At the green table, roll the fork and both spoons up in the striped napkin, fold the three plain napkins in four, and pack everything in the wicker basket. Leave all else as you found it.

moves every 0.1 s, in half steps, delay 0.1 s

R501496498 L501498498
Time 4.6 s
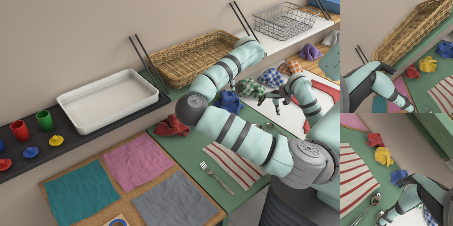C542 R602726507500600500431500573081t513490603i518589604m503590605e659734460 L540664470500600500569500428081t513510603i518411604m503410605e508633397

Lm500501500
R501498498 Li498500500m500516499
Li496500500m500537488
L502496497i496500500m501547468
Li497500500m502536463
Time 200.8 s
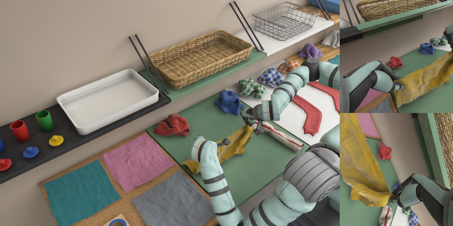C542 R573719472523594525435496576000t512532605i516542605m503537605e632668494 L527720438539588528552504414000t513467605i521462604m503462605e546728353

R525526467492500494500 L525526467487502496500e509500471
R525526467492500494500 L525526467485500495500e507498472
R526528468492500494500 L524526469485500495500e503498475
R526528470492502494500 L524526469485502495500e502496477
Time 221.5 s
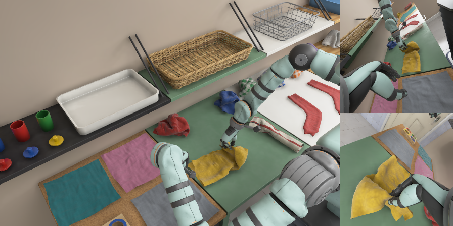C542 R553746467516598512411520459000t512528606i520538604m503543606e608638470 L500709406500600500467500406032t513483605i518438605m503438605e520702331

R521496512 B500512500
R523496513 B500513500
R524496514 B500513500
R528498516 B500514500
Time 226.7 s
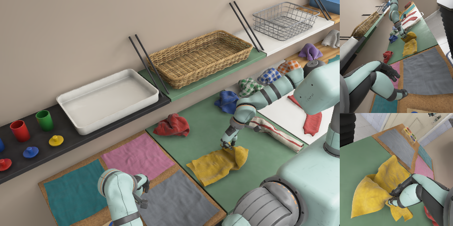C542 R554746467517598512411520459000t512529606i520538604m503543606e629662482 L468709383500600500467500406032t513483605i518438605m503438605e487702307

R490488493505498494500
R485484490506498492500
R479482488508498488500
R478482485509496486500
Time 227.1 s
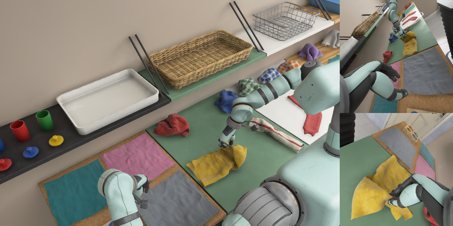C542 R550743465523596517413528459000t512529606i520538604m503543606e624661481 L467709383500600500467500406032t513483605i518438605m503438605e487702307

R477484484510498485500
R476486486510498485500
R476488486509498486500
R474492485509498486500
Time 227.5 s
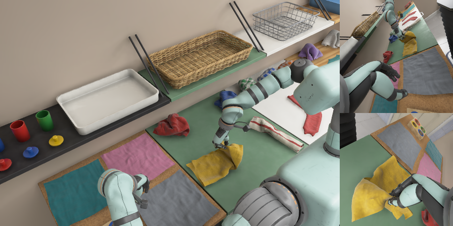C542 R545740463534591524418541460000t512529606i520538604m503543606e612658478 L467709383500600500467500406032t513483605i518438605m503438605e487702307

R472494484508496488500
R470498483506496487500
R471502482505498489500
R469502481506498492500
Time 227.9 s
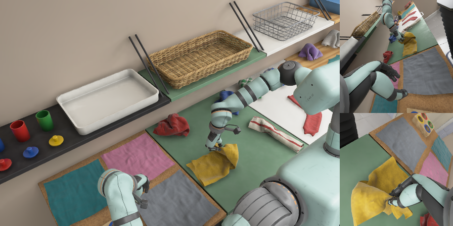C542 R538741459542586529423551461000t512529606i520538604m503543606e600657472 L467709383500600500467500406032t513483605i518438605m503438605e487702307

R468504483506496492500
R468508483504496491500
R468510483504498491500
R468510483506498492500
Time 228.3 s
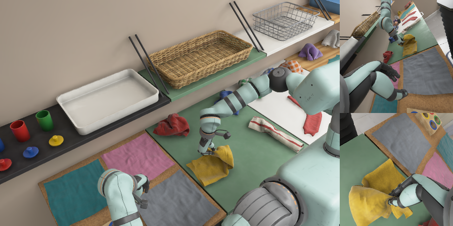C542 R531742456547582533428557461000t512529606i520538604m503543606e592659467 L467709383500600500467500406032t513483605i518438605m503438605e487702307

R470510483505496494500
R472510484503496495500
R474512485502498496500
R475516488501498498500
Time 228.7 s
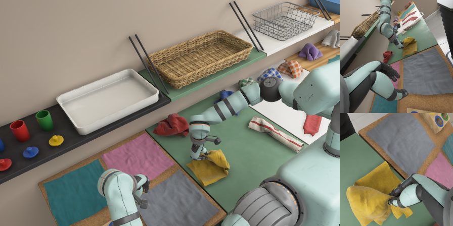C542 R524745453551578536432562461000t512529606i520538604m503543606e583663458 L467709383500600500467500406032t513483605i518438605m503438605e487702307

R477520489501498498500
R477522487501498498500
R479522488501498498500
R484518492
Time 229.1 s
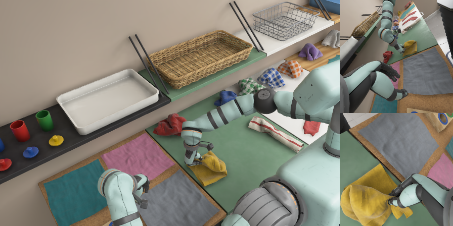C542 R519750450552577537434564460000t512529606i520538604m503543606e577669449 L467709383500600500467500406032t513483605i518438605m503438605e487702307

R489512495500498500500e489532468
R497506496e494526480
R502502496e497514488
Re496506494
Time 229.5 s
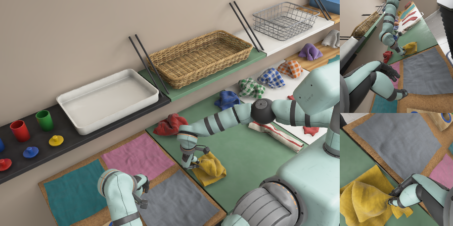C542 R516753449552577537435564459000t512529606i520538604m503543606e574675443 L467709383500600500467500406032t513483605i518438605m503438605e487702307

hold
hold
R500504496
R500510491
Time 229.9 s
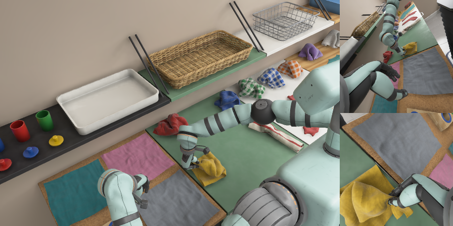C542 R516754449552577537435564459000t512529606i520538604m503543606e574675442 L467709383500600500467500406032t513483605i518438605m503438605e487702307

R502506492
hold
hold
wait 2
Rt503520493i497493497m501495497
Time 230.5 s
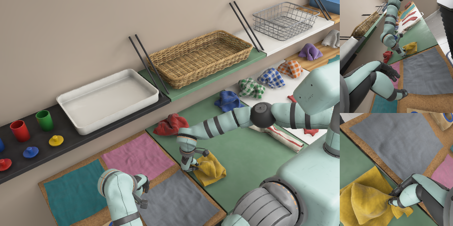C542 R515755448552577537435564459000t512529606i520538604m503543606e573677440 L467709383500600500467500406032t513483605i518438605m503438605e487702307

Rt502509497i498501500m500503499
Rt501497498i499513501m500512499
Rt501492499i499519501m500514500
Rt501490499i499517499m500513500
Rt500493500m500506500
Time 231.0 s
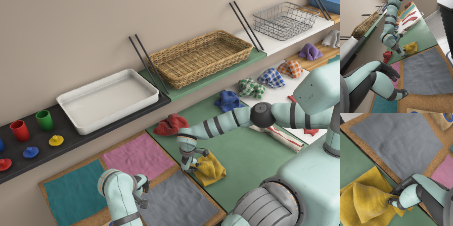C542 R515755448552577537435564459010t512527604i519547605m503552605e573677440 L467709383500600500467500406032t513483605i518438605m503438605e487702307

Ri499504500
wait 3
Rt500501500
hold
hold
R502488496499500502500t500497500i500503500m500502500
